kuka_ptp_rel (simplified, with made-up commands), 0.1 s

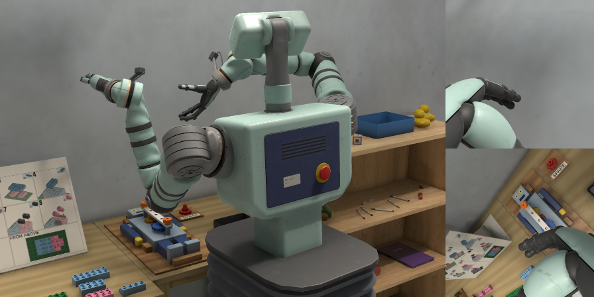R joints 102 61 -66 124 -105 57 -7, 405 41 443, 21 97 -10, 27 -16 -95, 81, tips 13 -10 103, 20 89 104, 6 90 105. L joints 53 -4 17 124 15 -91 82, 567 216 491, 86 -44 -26, -51 -78 -38, 81, tips 13 10 103, 20 -89 104, 5 -89 105. Torso joints 303. Base. Camera -1023 862 754, 80 -54 -27, -56 -83 -2

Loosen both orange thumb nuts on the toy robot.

R: PTP_REL {A1 -2.24, A2 -1.74, A3 0.20, A4 0.56, A5 9.28, A6 -9.06, A7 5.43}
L: PTP_REL {A1 0.00, A2 0.03, A3 0.00, A4 -0.07, A5 0.00, A6 0.05, A7 0.01}
